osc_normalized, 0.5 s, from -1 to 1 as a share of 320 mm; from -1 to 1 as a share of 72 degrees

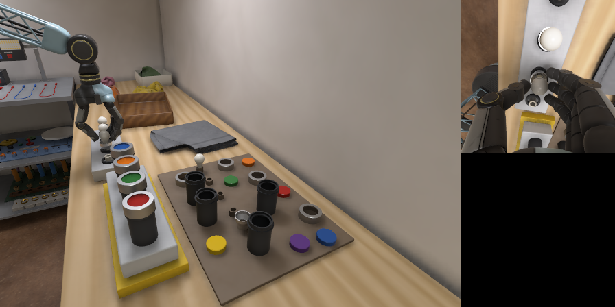R 661 -21 913, 0 0 -100, 67 -74 0, 35, tips 0 -28 176, 30 24 178, 0 30 179, -30 25 178. Camera -123 -554 1279, 88 9 -46, 11 -99 2

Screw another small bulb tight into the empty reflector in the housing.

[0.001, -0.002, 0.000, 0.000, 0.000, 0.510, 0.47, 0.000, -0.008, 0.000, 0.000, 0.012, 0.000, 0.000, -0.004, -0.003, 0.000, 0.006, 0.000]
